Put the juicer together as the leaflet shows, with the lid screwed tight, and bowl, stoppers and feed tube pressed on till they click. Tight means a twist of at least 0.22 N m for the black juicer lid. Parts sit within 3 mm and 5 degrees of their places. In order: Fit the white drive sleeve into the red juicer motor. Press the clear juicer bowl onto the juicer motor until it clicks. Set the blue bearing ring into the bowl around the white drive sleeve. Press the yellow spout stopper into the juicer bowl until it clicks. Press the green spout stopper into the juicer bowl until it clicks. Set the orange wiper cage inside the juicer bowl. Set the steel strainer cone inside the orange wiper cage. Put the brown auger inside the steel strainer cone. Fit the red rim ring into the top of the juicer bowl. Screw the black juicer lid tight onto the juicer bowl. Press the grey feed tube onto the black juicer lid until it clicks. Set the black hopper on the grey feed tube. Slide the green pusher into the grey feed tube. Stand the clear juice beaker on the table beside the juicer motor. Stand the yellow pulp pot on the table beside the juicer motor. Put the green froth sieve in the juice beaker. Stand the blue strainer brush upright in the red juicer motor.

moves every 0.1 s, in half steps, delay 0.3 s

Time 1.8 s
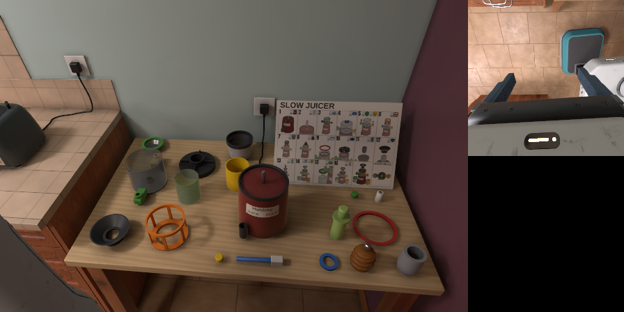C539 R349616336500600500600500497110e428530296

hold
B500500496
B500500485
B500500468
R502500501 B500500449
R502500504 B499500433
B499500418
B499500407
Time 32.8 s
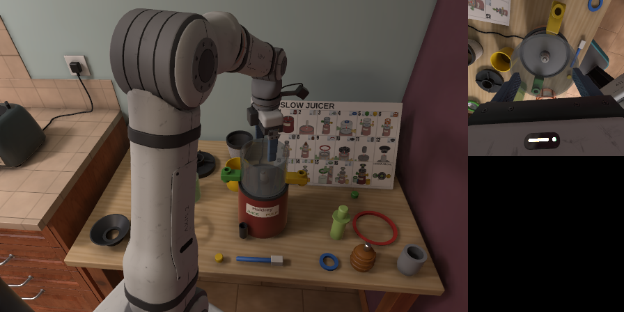C539 R515625411500600501525501403091e480532333

R581514406498478499500
R583530407498480499500
R580550414498482499500
R573572424498482499500
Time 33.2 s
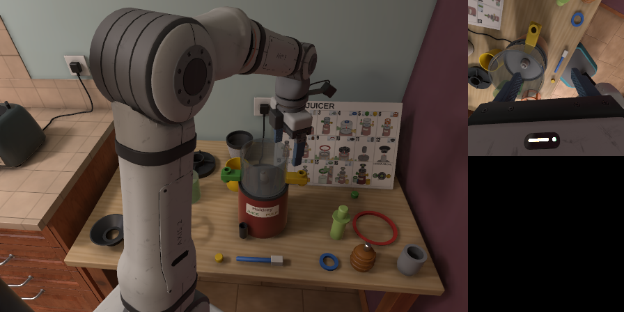C539 R528620395500600501537501407082e479530323

R562590442498486499500
R551598458498490499500
R540600469498492499500
R530594480500494500500
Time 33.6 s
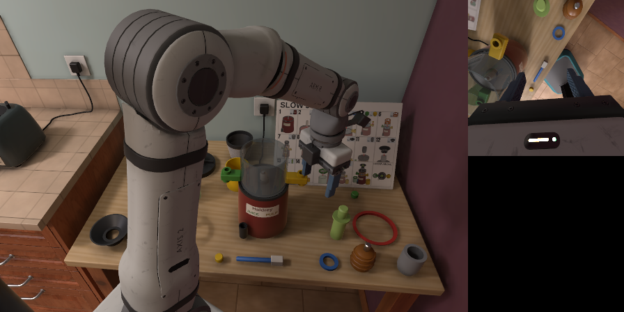C539 R544632378500600501549501413072e483530320

R524590488500494500500
R521590491
R519590494500498497500
R517590497501498498500
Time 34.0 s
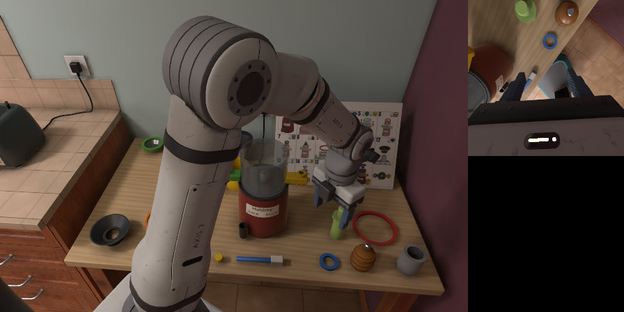C539 R552652372500600501553501415072e494534326

R514590501
R513590502500498500500
R510588503
R509586504
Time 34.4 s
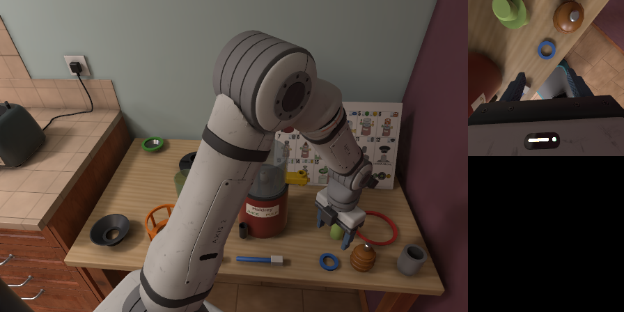C539 R556671371501600501555500416072e507540334

R508572503
R505550504
R503526502
R500510500
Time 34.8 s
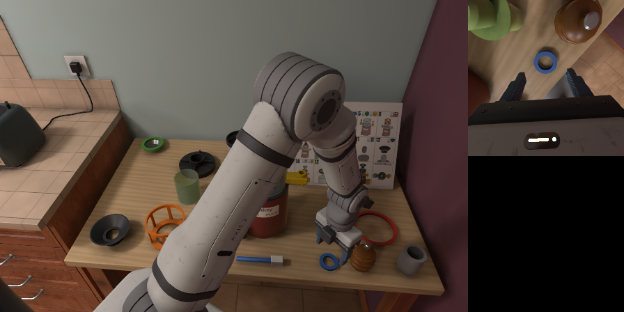C539 R559690372500600500556500417072e519550342

hold
hold
hold
R500514500
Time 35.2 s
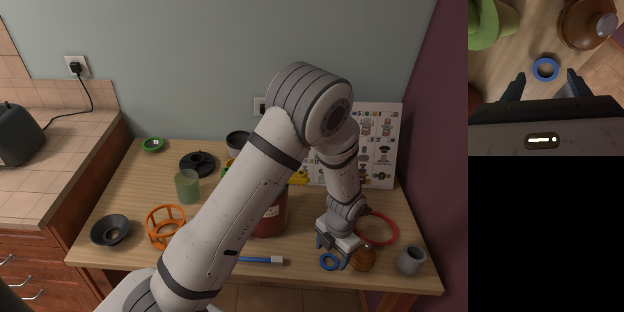C539 R559695372501600501556500417072e523555346

R500528500500500500492
R499532502
R499526502
R500514500
hold
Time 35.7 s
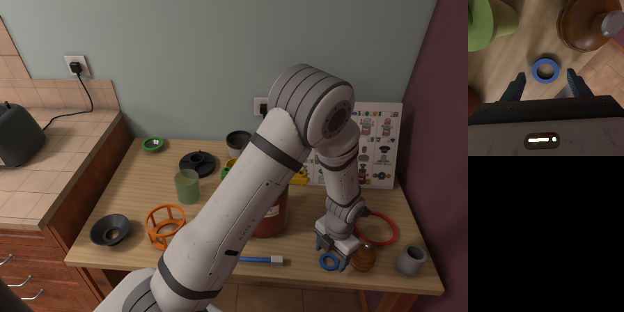C539 R559697372501600501556500417072e525557347

R500500500
R498500499500500500484
hold
hold
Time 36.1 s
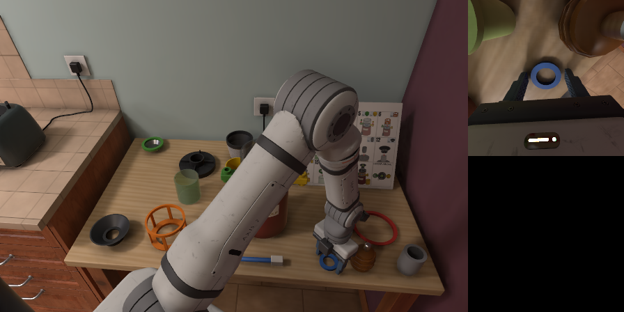C539 R559702372501600501556500417064e526559348

hold
hold
R500500500500500500496
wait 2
R500480500
R500458500
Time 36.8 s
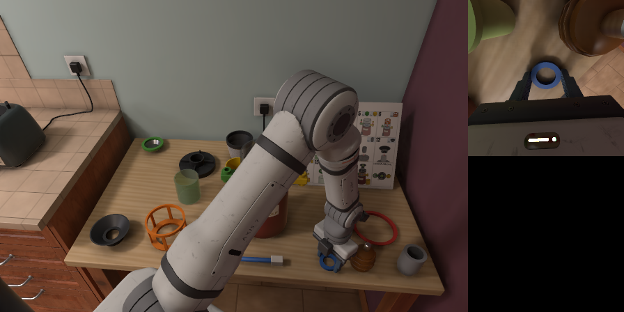C539 R559702372501600501556500417051e526559348

R499424502500498500500
R496396502
R495376504500498500500
R491370506500496500500
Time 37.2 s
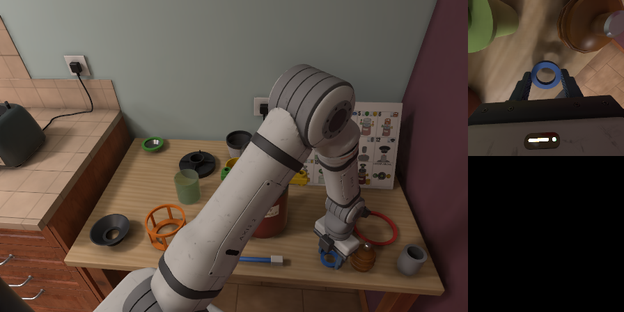C539 R559696372501600501556500417051e524557347

R487370511499492502500
R484372515499490502500
R477374521500488500500
R470374528500484500500
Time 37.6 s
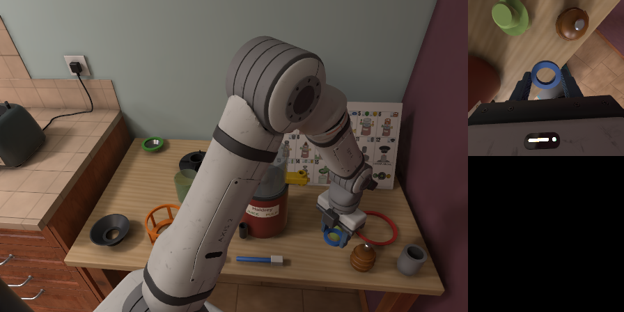C539 R558670373501600501558500419051e510543337

R459380537499478502500
R450390545499472502500
R436406557500464500500
R423422568500458500500
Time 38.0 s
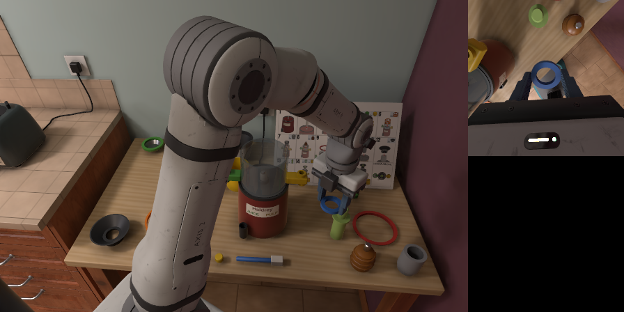C539 R552643378501600501566500425051e494534328

R412444577500452500500
R408464582502448501500
R408480582500448503500
R413496578500452503500
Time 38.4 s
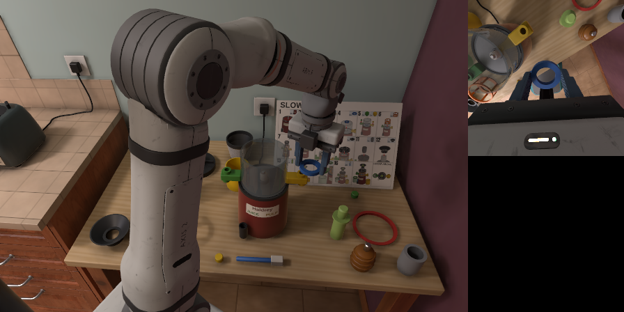C539 R537624391501600500584499446051e483531324

R430524565502462501500
R449548547502472501500
R472572524500484500500
R491588509
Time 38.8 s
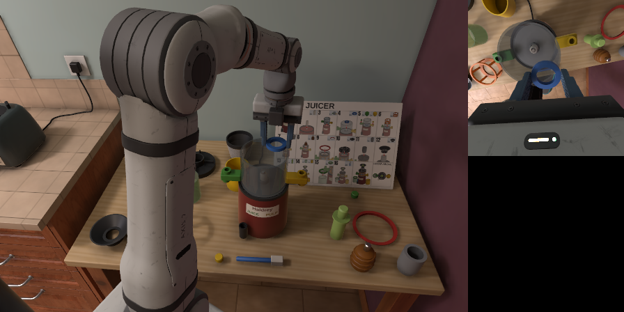C539 R519620407500600501598500480051e479531328

R502594501
R501586498
R500564500
R500542500
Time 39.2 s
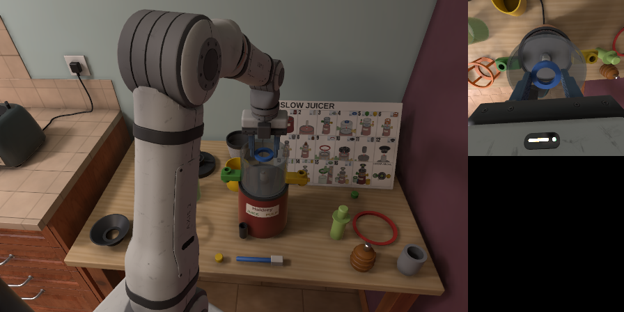C539 R514636412500600501599500489051e481533336

R501520498
hold
hold
hold
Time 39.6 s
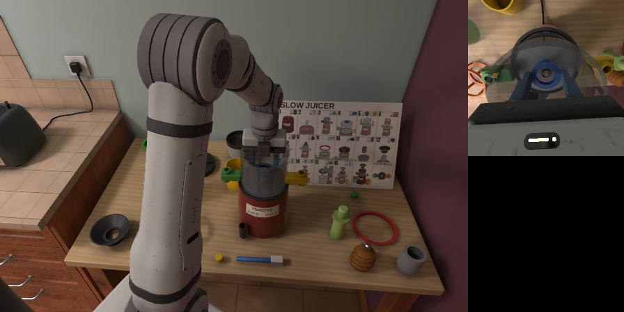C539 R514649412500600501599500489051e483536342

R500500500
R500504500
R497510500
R497512500499500502500
R500512500
R500510500
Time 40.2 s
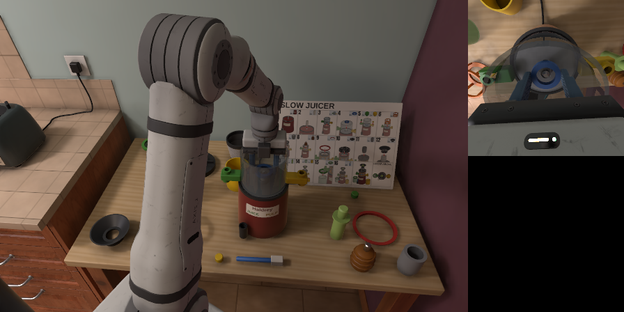C539 R514649412501600501599500489051e484536343

R500510500
R500510500
R500512500
R500512500
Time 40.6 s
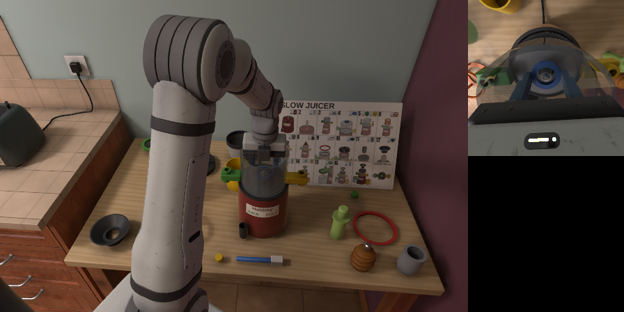C539 R514652412500600500599500489051e484537344

R498512499
R501512498
R501512498
R500510500
